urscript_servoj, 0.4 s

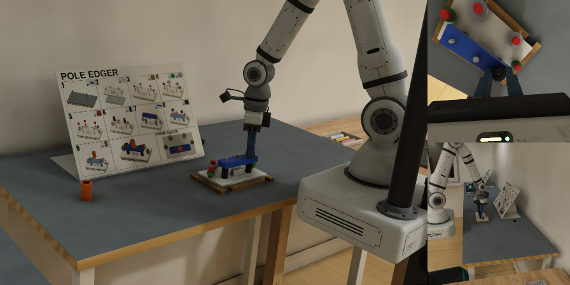R joints -19 18 137 -1 25 162, 392 111 86, 0 0 -100, 60 -80 0, 23. Torso joints 510. Base. Camera -563 1262 614, 65 -68 -33, -70 -71 8
servoj([-0.3256, 0.3130, 2.3919, -0.0095, 0.4381, 2.8327])
rq_move(202)
set_torso([0.510])
set_base([0.000, 0.000, 0.0000])

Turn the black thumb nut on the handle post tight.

servoj([-0.3255, 0.3138, 2.3915, -0.0094, 0.4380, 2.8539])
rq_move(167)
set_base([0.000, 0.000, -0.0001])
